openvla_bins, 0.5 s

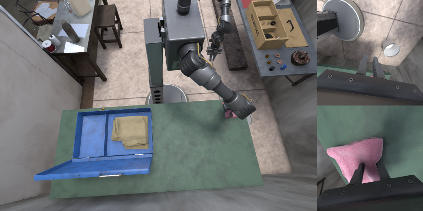R 598 37 1363, 23 32 92, -97 11 21, 37. L 455 -393 1370, 8 56 83, 100 -6 -5, 16. Base. Camera 1333, -3 -34 -94

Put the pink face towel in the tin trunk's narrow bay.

134 127 128 128 136 125 42 128 128 128 128 128 128 38 128 128 128
